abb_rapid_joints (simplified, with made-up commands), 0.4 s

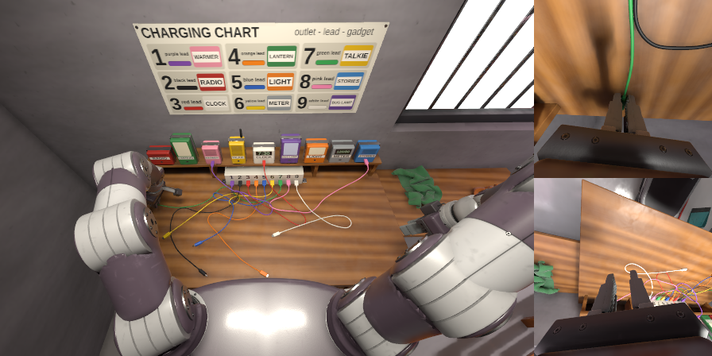R joints 57 14 18 115 29 40 -109, 296 -416 1027, 24 21 -95, -48 87 7, 26. L joints 25 46 43 56 -38 27 86, 494 460 842, 8 35 -93, -98 20 0, 11. Torso joints 752. Base. Head 0 52. Camera 18 0 1621, 61 0 -79, 0 -100 0
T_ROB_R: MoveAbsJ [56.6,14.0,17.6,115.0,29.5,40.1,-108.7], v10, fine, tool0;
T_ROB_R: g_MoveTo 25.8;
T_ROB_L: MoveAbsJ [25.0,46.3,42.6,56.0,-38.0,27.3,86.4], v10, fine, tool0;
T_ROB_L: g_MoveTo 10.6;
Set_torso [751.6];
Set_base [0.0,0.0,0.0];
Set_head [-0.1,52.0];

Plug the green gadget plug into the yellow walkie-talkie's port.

T_ROB_R: MoveAbsJ [56.6,14.0,17.6,115.0,29.5,40.1,-108.8], v10, fine, tool0;
T_ROB_L: MoveAbsJ [22.1,32.7,45.1,66.9,-37.5,25.2,80.4], v200, fine, tool0;
T_ROB_L: g_MoveTo 0.4;
